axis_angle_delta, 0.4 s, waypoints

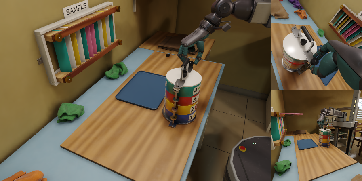R 668 46 225, -4 12 -99, 98 19 -2, 28, tips 14 26 122, 24 69 123, 6 68 122, -8 30 73, -17 30 63. Base. Camera 817 840 640, 8 -81 -58, -100 -9 -2

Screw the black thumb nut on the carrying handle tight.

position: 0.2 0.0 0.0; rotation: 0.05 -0.02 1.00 20.7; gripper: 0.6; thumb: 0.2 1.1 -0.2; index: -0.1 -0.9 -0.1; middle: 0.0 -0.5 -0.1; ring: -0.1 0.1 0.2; little: 0.0 0.1 0.5
base: 0.0 0.0 0.0
